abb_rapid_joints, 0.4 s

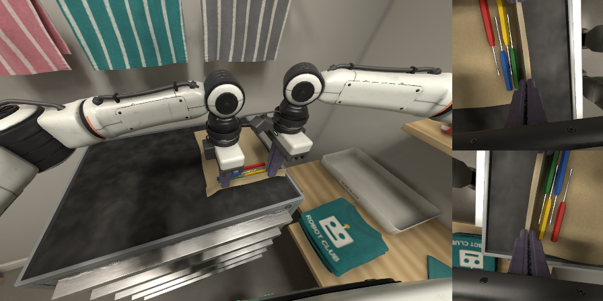R joints 100 47 -95 114 98 -89 -32, 408 -185 1005, 0 0 -100, 99 15 0, 2. L joints 89 7 -83 95 90 -97 6, 390 -41 1005, 0 0 -100, -99 -14 0, 2. Torso joints 402. Base. Head -8 45. Camera 150 -11 1373, 70 -10 -71, -14 -99 0
T_ROB_R: MoveAbsJ [100.1,47.0,-95.0,114.2,97.6,-89.3,-31.6], vmax, fine, tool0;
T_ROB_R: g_MoveTo 2.3;
T_ROB_L: MoveAbsJ [89.5,6.5,-82.8,94.7,89.9,-97.0,6.3], vmax, fine, tool0;
T_ROB_L: g_MoveTo 2.3;
Set_torso [401.7];
Set_base [0.0,0.0,0.0];
Set_head [-8.0,45.1];

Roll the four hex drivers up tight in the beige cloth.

T_ROB_R: MoveAbsJ [100.4,44.3,-94.2,108.8,98.0,-90.4,-34.2], vmax, fine, tool0;
T_ROB_R: g_MoveTo 3.1;
T_ROB_L: MoveAbsJ [90.4,6.6,-82.1,90.4,90.3,-97.8,2.0], vmax, fine, tool0;
T_ROB_L: g_MoveTo 3.1;
Set_base [0.1,0.0,0.0];
Set_head [-8.0,44.9];
